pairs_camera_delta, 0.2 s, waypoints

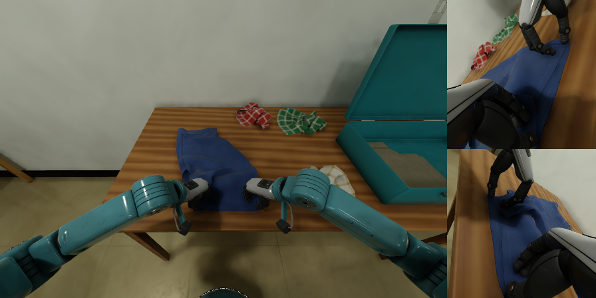R 102 177 525, 0 70 72, -71 -51 49, 19, tips 15 30 124, 21 64 126, 4 64 125. L -77 177 525, 0 69 72, -57 59 -57, 19, tips 15 -30 125, 21 -64 125, 4 -64 125. Base. Head 0 46. Camera 520, 0 -70 -72

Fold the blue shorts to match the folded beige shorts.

R: position x=+0 y=+1 z=+1 grip=+1 thumb thumb_x=+0 thumb_y=+0 thumb_z=+0 index index_x=+0 index_y=+0 index_z=+0 middle middle_x=+0 middle_y=+0 middle_z=+0 | L: position x=+0 y=+2 z=+2 grip=+1 thumb thumb_x=+0 thumb_y=+0 thumb_z=+0 index index_x=+0 index_y=+0 index_z=+0 middle middle_x=+0 middle_y=+0 middle_z=+0 | base forward=+0 left=+0 turn_left=+0.0
